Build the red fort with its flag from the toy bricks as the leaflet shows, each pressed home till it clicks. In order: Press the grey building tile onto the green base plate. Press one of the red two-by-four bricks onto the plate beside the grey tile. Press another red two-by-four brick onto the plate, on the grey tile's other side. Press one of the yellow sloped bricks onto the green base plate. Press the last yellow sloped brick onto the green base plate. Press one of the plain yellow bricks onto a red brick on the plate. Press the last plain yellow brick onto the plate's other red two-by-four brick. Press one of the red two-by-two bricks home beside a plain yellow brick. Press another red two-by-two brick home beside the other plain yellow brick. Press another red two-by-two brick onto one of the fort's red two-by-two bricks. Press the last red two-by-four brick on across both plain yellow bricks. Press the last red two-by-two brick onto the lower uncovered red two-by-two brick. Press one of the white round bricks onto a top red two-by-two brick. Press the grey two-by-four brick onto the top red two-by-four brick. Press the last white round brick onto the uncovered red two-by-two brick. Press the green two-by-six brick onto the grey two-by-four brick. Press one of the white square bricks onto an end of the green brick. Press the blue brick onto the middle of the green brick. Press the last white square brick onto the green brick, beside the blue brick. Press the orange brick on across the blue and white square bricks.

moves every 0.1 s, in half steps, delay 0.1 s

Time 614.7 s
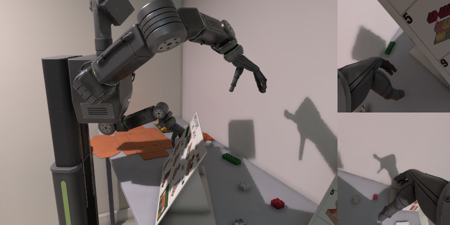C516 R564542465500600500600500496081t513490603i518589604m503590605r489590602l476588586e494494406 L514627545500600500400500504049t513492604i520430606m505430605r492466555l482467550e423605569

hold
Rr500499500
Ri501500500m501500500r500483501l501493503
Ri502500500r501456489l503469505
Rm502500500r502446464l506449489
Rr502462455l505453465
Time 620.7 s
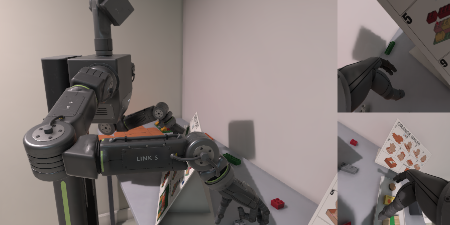C516 R537601375500600500600500496081t513492604i520584605m505587605r491534555l482533550e440554371 L514627545500600500400500504049t513492604i520430606m505430605r492466555l482467550e423606569

R432580518498444499500t500513500i500489500m500488500
R425588520498426499500t500510500i500496500m500490500
R424590522500420497500t500505500i500496500m500495500
R425590520501418498500t500502500i500499500m500499500
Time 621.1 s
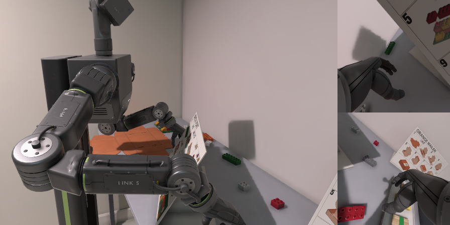C516 R526614378500600500596500527053t513506604i520572606m505572605r491534555l482533550e432562374 L514627545500600500400500504049t513492604i520430606m505430605r492466555l482467550e423606569

R429586521500422500500t500509500i500495500m500497500r500500499l500500499
R443576517500436500500t500502500i500499500m500498500r501500500l501500500
R460562513500454500500t500508500i500496500m500495500r500500499l500500499
R478540507500472500500t500497500i500501500m500499500r500500501l501500500
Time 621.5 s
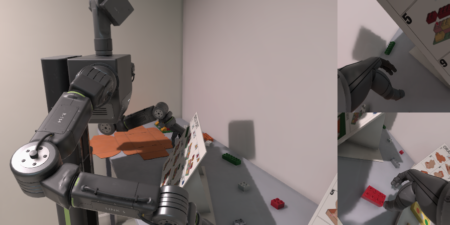C516 R516628380500600500578500563046t513511605i520569606m505570605r492534555l482533550e429567377 L514627545500600500400500504049t513492604i520430606m505430605r492466555l482467550e423606569

hold
Rm500502500
Rt500498500m500501500
hold
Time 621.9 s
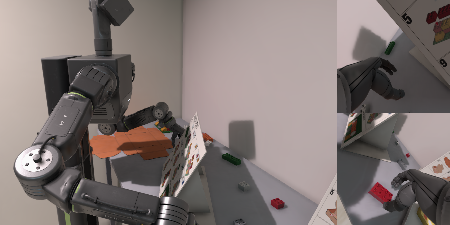C516 R514632381500600500572500569048t513509605i520569606m505570605r492534556l483533550e429570378 L514627545500600500400500504049t513492604i520430606m505430605r492466555l482467550e423606569

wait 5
R494512510t500505500i500496500m500495500
R490528518
R489540519t500505500i500495500m500495500
R492540512t500505500i500495500m500495500
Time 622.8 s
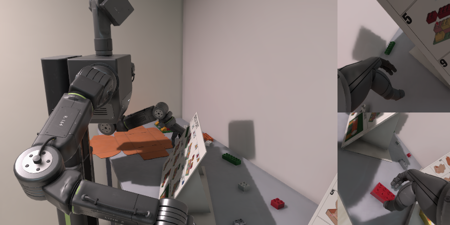C516 R513634382500600500572500569041t513512605i520566606m505566605r492534556l483533550e429571379 L514627545500600500400500504049t513492604i520430606m505430605r492466555l482467550e423606569

R496530507t500504500i500494500m500495500
Rt500504500i500494500m500495500
Rt500504500i500494500m500495500
Rt500505500i500494500m500495500
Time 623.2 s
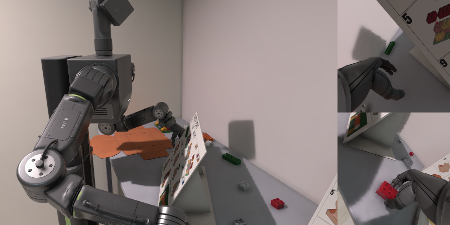C516 R513639383500600500572500569031t513517605i520560606m505560605r492534556l483533550e429573380 L514627545500600500400500504049t513492604i520430606m505430605r492466555l482467550e423606569

Rt500501500i500499500m500499500
Rt500506499i500497499m500498499r500500499
Rt501512497i499494498m500495498r500500497l500500498
Rt501516496i499492498m500493497
R499484502500502500500
R502456504500504500500t501516496i499491498m499492498r500500498l501500498
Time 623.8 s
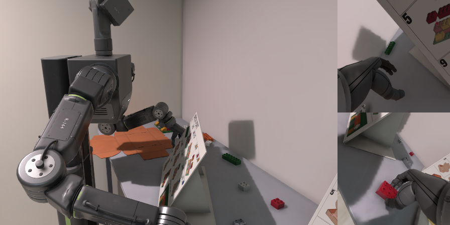C516 R513639383500600500572500569027t513518604i520558605m506558605r492534553l482533548e429573380 L514627545500600500400500504049t513492604i520430606m505430605r492466555l482467550e423606569

R512426510500510500500r500500498
R533402523500518500500r500500498l501500498e501450474
R553392537500526500500
R572392548500530500500r500500498l500500498
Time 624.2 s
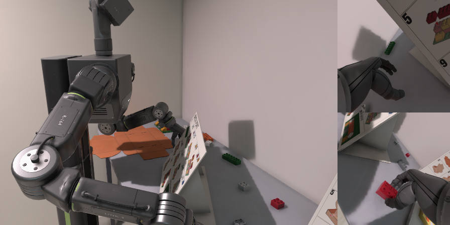C516 R515630384500600500576500566027t513519604i520558606m505558605r492534551l483533546e428569378 L514627545500600500400500504049t513492604i520430606m505430605r492466555l482467550e423606569

R582398555500532500500
R587402558500534500500
R586402563501534498500r500501498l500501499
R580398566501536498500
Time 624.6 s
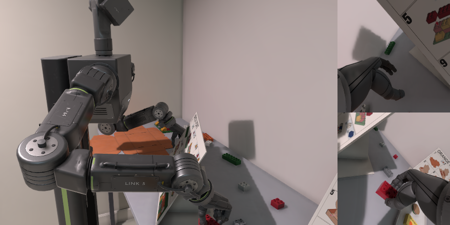C516 R527613392499600499586501551027t513519604i520558606m505558605r492533550l482533545e436560373 L514627545500600500400500504049t513492604i520430606m505430605r492466555l482467550e423605569

R569396570501536498500
R558392573501536498500
R547390580500534497500r499501499l500501499
R537388586500534497500e584518519
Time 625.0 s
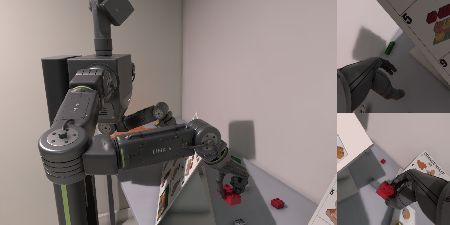C516 R539597403499600500594501534027t513519604i520558606m505558605r492534548l482534544e448557372 L514627545500600500400500504049t513492604i520430606m505430605r492466555l482467550e423605569

R528390587500532497500e588498517
R521394583501532498500e589476516
R518400581501530498500e586436507
R516406577501528498500e577400502
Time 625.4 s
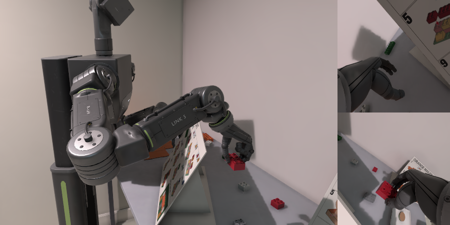C516 R545580417500600500599500516027t513519604i520558606m505558605r491535547l482535543e462558375 L514627545500600500400500504049t513492604i520430606m505430605r492466555l482467550e423605569

R516410571500526500500e570370502
R512418560500522500500e557370507
R511430549500518500500e545384512 Le500500500
R507448535501512498500e528414513
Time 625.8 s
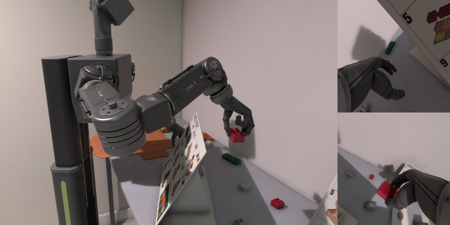C516 R548565429500600500600500501027t513519604i520558606m505558605r491535547l482535543e474541376 L514627545500600500400500504049t513492604i520430606m505430605r492466555l482467550e423605569

hold
hold
R497494503
R497496500500500500500
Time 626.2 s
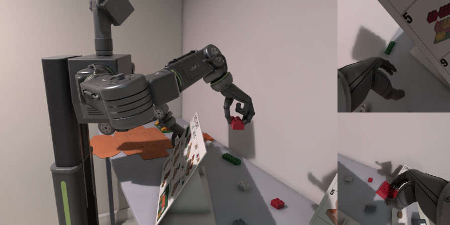C516 R549559433500600500600500496027t513519604i520558606m505558605r491535547l482535543e477530377 L514627545500600500400500504049t513492604i520430606m505430605r492466555l482467550e423606569

hold
R499498502
B499502505
B498505513
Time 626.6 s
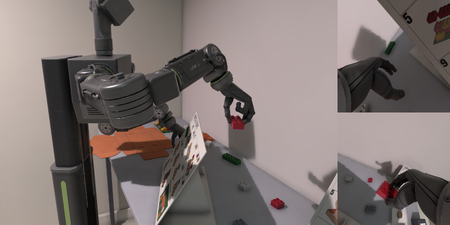C516 R549559433500600500600500496027t513519604i520558606m505558605r491535547l482535543e477530377 L514627545500600500400500504049t513492604i520430606m505430605r492466555l482467550e423606569

B497508523
B496510531
B495513539
B494516547
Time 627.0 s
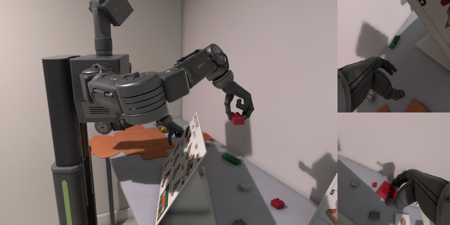C516 R553559447500600500600500503027t513519604i520558606m505558605r491535547l482535543e484530384 L509627555500600500400500496049t513492604i520430606m505430605r492466555l482467550e417605572

B492519555
B491521561
B490522566
B489524571
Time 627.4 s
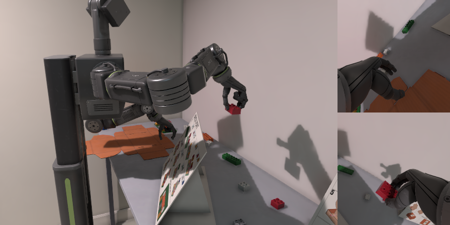C516 R556559477500600500598500520027t513519604i520558606m505558605r491535547l482535543e498530402 L495627577500600500402500479049t513492604i520430606m505430605r492466555l482467550e403605577

B488525576
B488526579
B488527581
B488528582
